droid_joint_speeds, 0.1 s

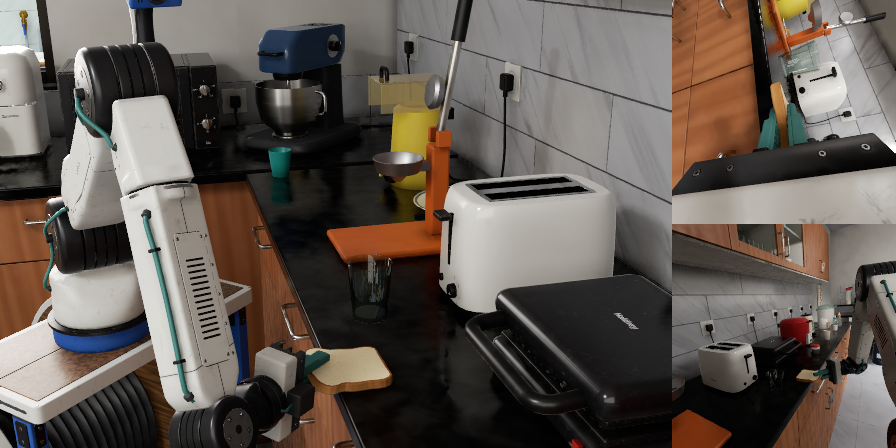R joints 28 44 110 62 98 -62, 721 -66 16, -1 100 -8, 8 8 99, 11. Camera 1282 -876 560, -52 79 -32, 84 54 -2

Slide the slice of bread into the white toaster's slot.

[-0.15, -0.48, -0.01, -0.34, -0.46, 1.21, 0.91]
